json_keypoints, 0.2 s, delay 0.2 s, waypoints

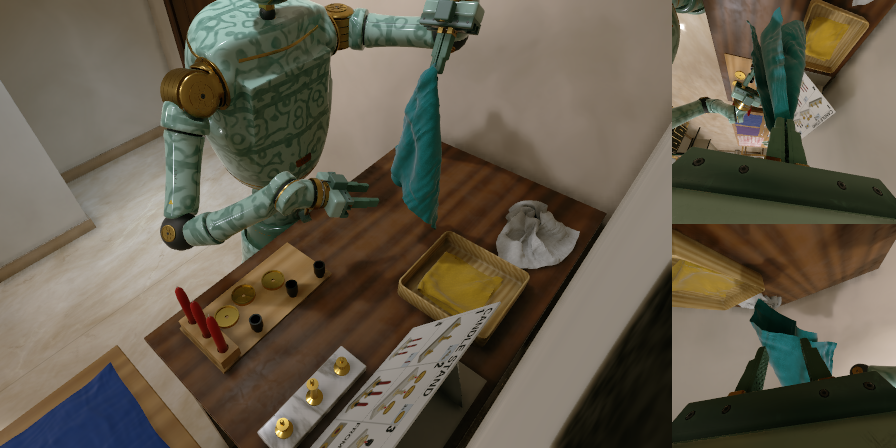R 444 -65 230, 39 84 -36, -91 42 1, 45. L 486 93 498, 15 -56 -81, 99 8 13, 2. Base. Camera 897 -651 897, -48 50 -72, 74 67 -2
{"right": {"points": [396.4, -166.3, 273.3, 472.9, -78.6, 229.6, 414.2, -51.1, 230.0]}, "left": {"points": [467.0, 159.9, 595.6, 496.3, 93.7, 499.3, 474.8, 91.9, 496.4]}, "base": [0.0, 0.0, 0.000]}

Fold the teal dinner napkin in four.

{"right": {"points": [388.9, -163.7, 281.1, 469.0, -78.7, 238.6, 411.3, -49.0, 238.7]}, "left": {"points": [452.0, 150.7, 596.4, 499.0, 95.6, 500.0, 478.2, 87.5, 497.1]}, "base": [0.1, 0.3, 0.000]}
